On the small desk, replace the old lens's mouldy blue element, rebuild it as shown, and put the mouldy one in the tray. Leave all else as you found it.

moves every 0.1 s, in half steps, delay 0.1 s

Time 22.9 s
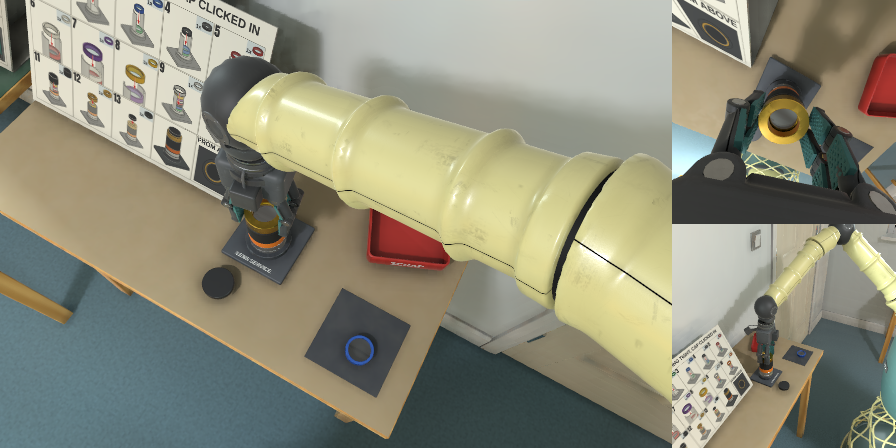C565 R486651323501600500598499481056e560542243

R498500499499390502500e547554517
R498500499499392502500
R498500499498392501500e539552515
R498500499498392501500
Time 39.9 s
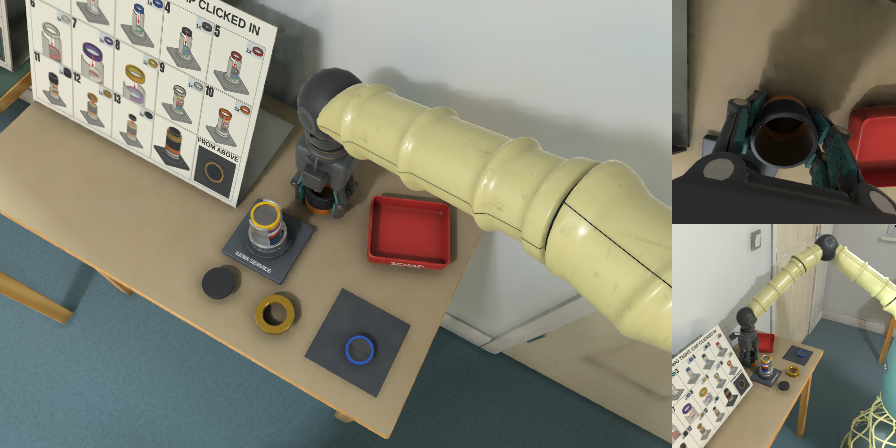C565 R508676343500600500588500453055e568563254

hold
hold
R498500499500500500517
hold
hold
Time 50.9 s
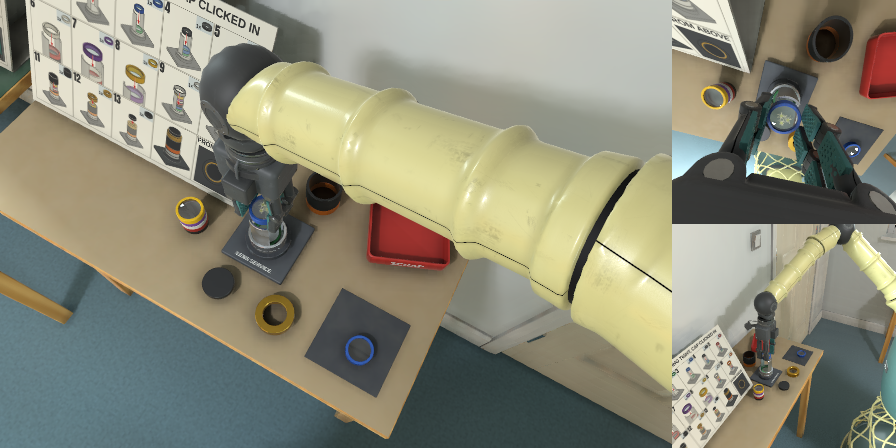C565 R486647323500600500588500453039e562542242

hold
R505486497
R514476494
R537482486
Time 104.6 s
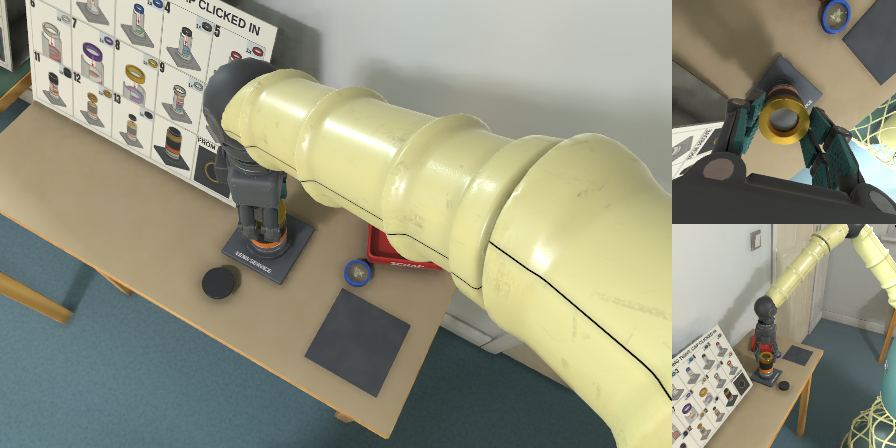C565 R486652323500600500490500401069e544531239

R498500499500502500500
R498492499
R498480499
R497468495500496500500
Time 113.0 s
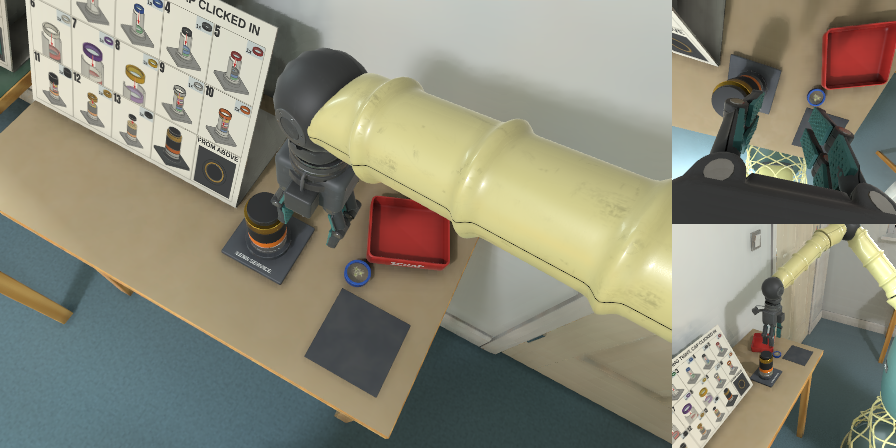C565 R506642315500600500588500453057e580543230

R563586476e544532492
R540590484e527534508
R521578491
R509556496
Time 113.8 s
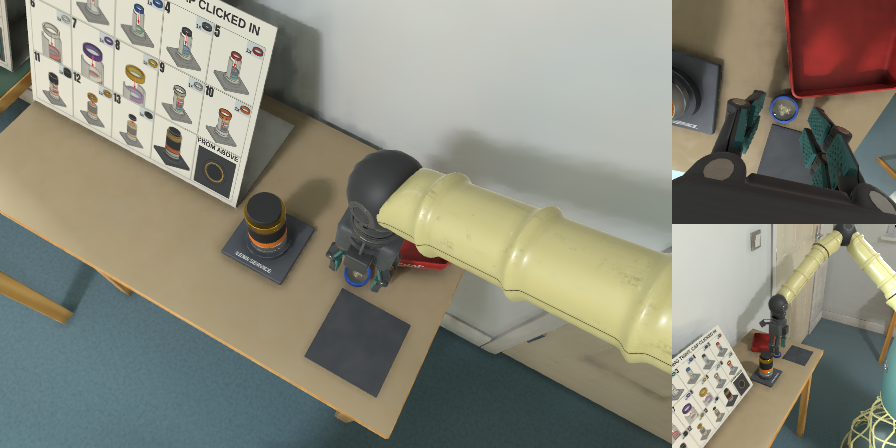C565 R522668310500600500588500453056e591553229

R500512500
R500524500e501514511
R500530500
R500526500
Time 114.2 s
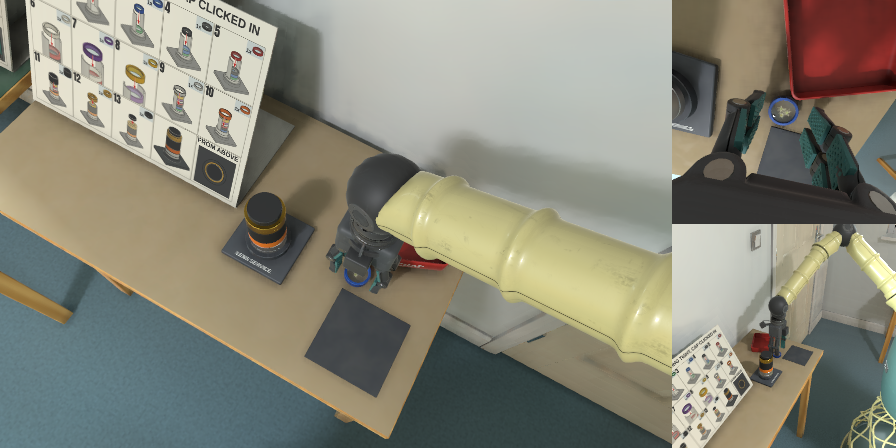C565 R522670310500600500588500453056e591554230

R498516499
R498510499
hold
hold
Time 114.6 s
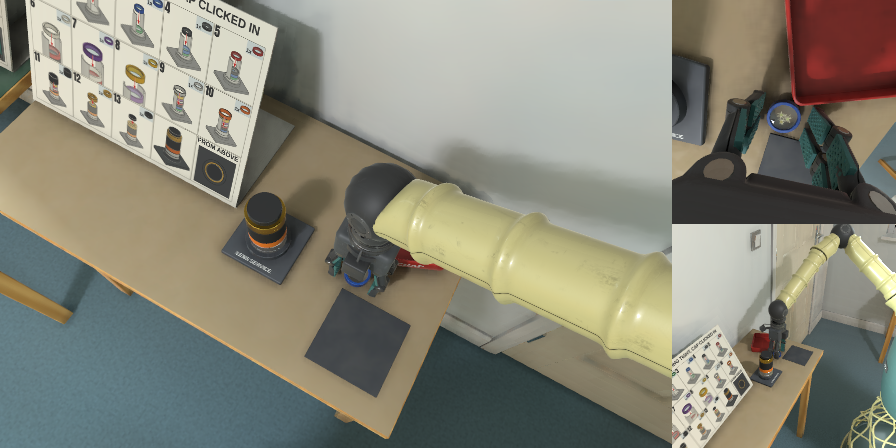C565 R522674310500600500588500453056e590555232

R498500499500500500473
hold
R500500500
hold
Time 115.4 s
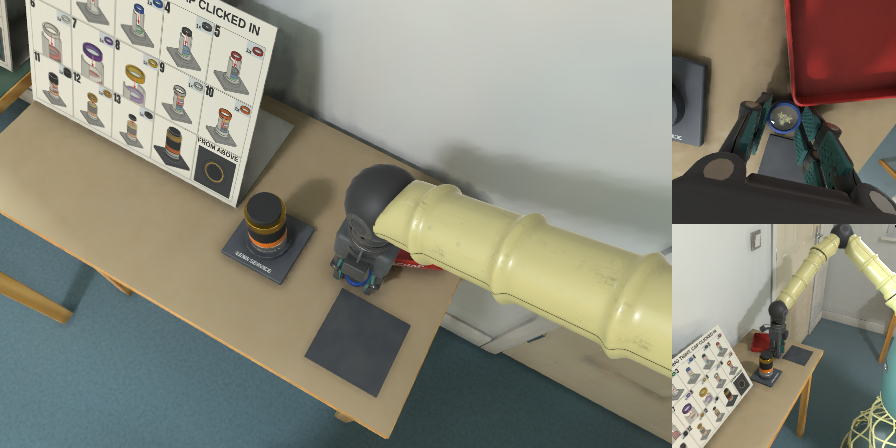C565 R522675310500600500588500453039e590555232

R512446510500494500500
R525436522500490500500
R541442539498486499500e519502483
R556458551498484499500e523518492
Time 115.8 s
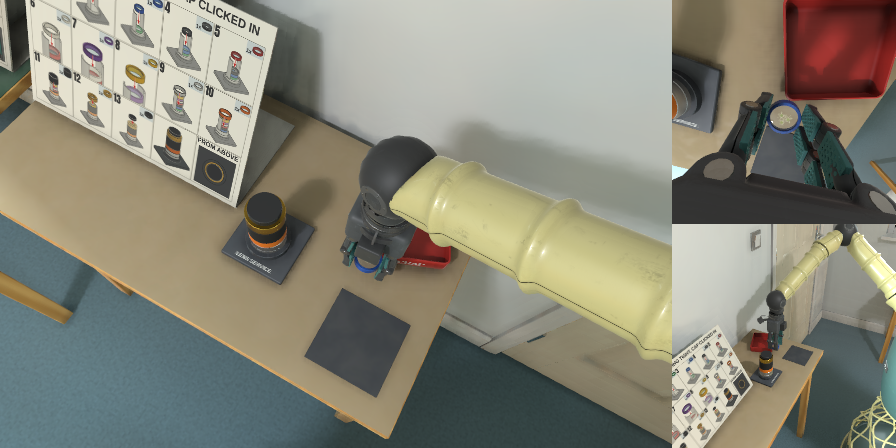C565 R527661314500600500592500460039e594554228

R569482559500484500500e520526502
R569502559500486500500e516530509
R548516543501490498500e509528513
R526526526502494499500e505522512
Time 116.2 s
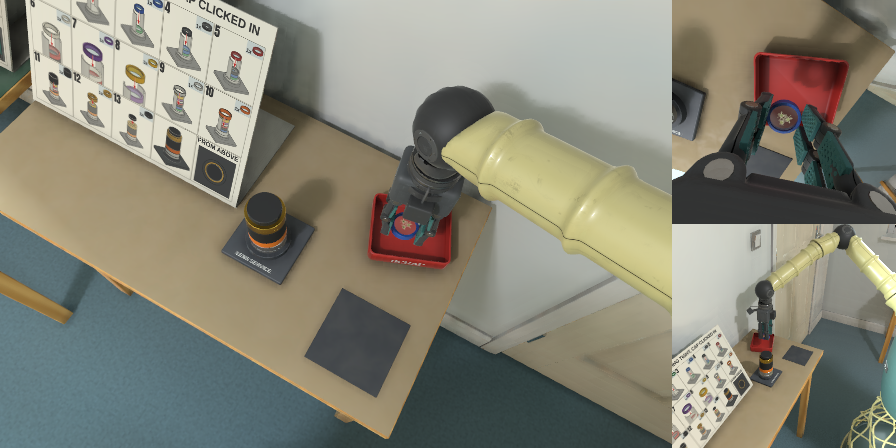C565 R540660325499600499595500469039e597558228

R509516511502496499500
hold
hold
hold
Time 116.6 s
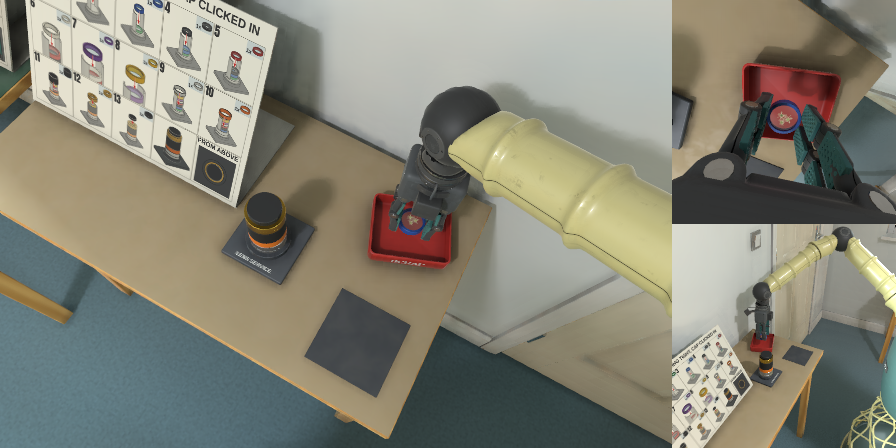C565 R542663327500600500596500471039e598561230

R504510501
R510520501
R508528500
R504530499
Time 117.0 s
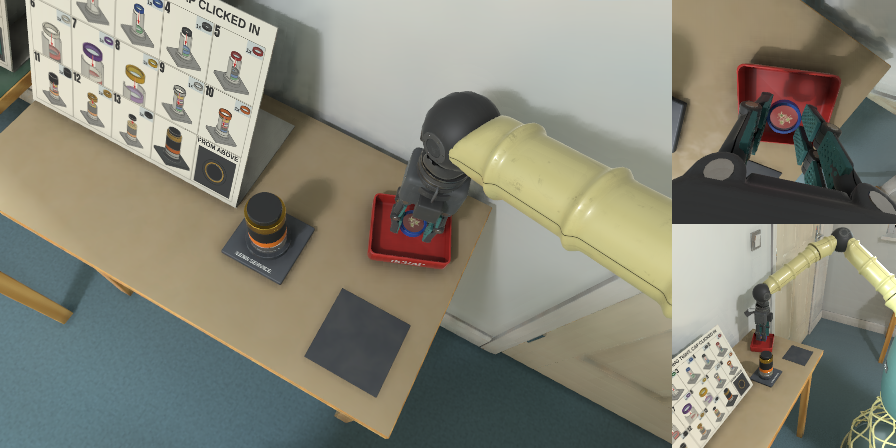C565 R543666327500600500596500471039e598562230

R500530500
R500528500
R500522500e504514507
R498514499
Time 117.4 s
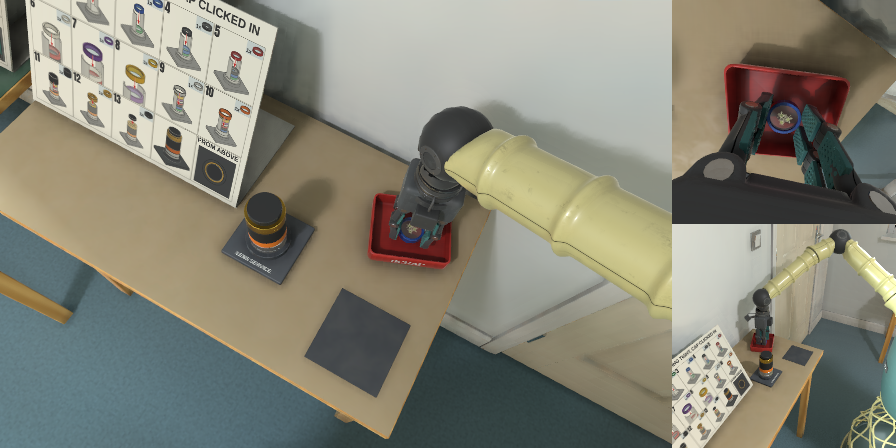C565 R544672327500600500596500471039e598564232

R498510499
hold
R500502500
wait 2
R500502500500500500517
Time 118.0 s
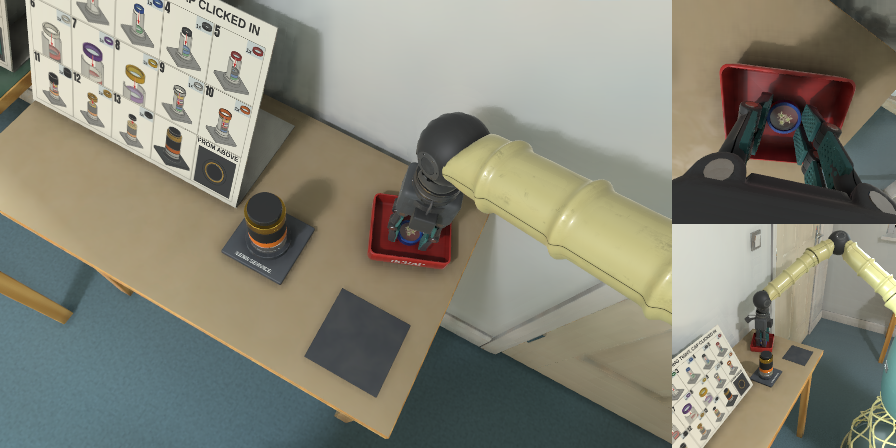C565 R544674327500600500596500471039e598566233

hold
hold
hold
R498490499
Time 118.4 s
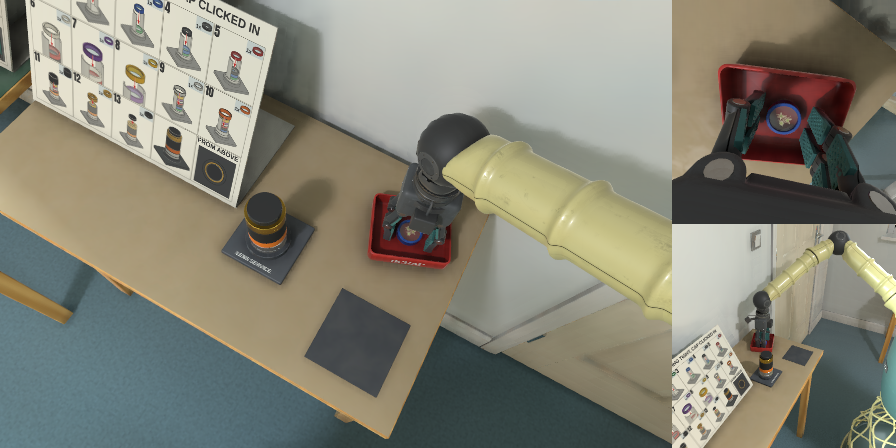C565 R544674327500600500596500471056e598566233

R498476499
R498454499
R498428499e502476480
R494410486500500500520e502468469
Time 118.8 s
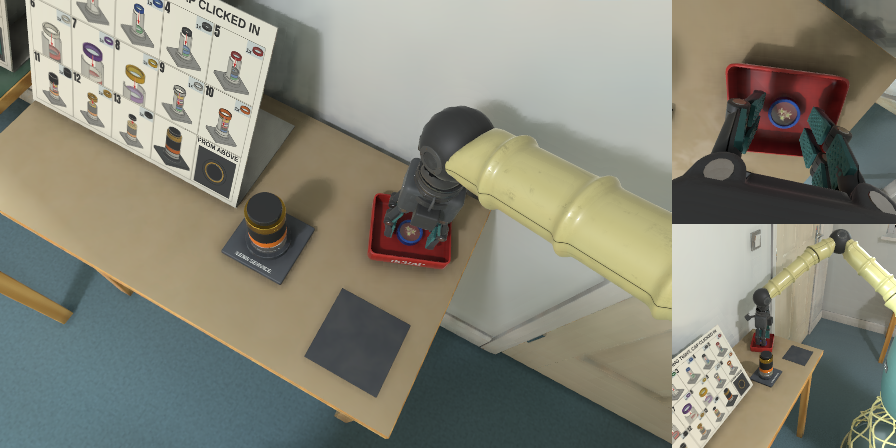C565 R544669327500600500596500471056e598563231

R484402467e504456457
R474406451498500499520e503452453
R470412446e501454452
R476428454e501462461
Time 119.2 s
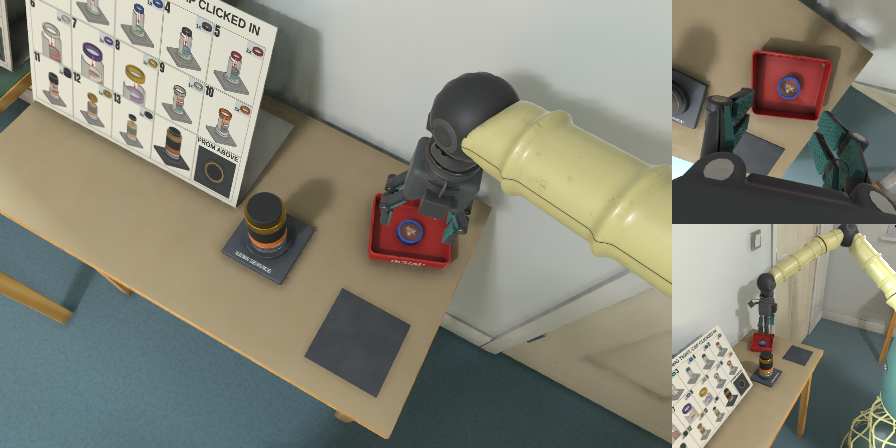C565 R540649321500600501596500471081e599555222

R485446471e499474473
R493470488e499488487
R497488497
hold
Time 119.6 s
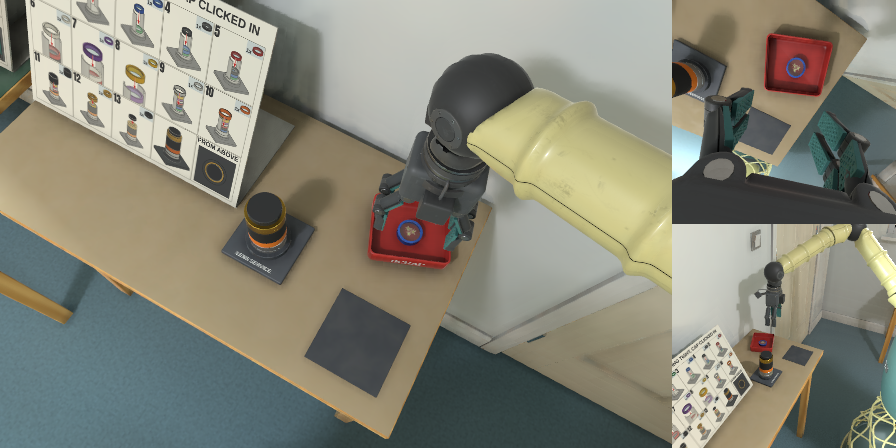C565 R537637314500600500596500471081e599549216

hold
hold
hold
hold
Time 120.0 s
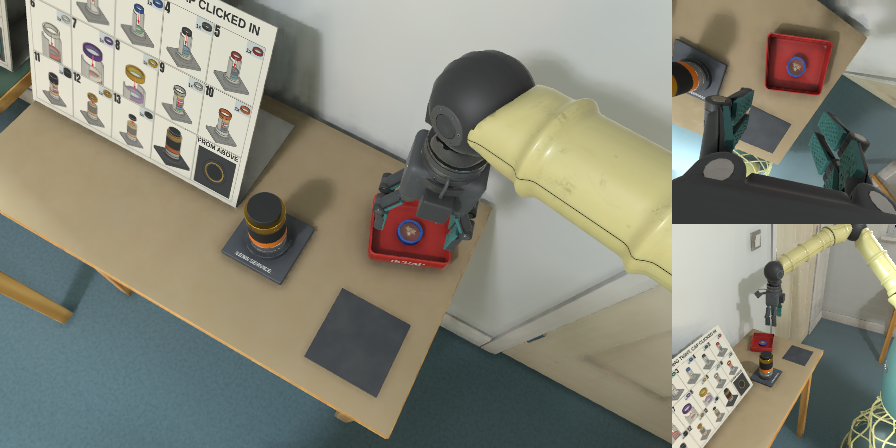C565 R537636314500600500596500471081e599549216

hold
hold
hold
hold
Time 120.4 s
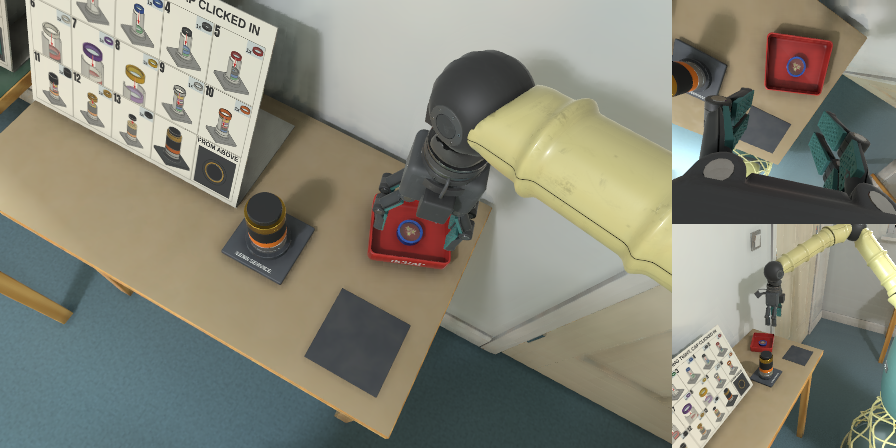C565 R537637314500600500596500471081e599549216

done
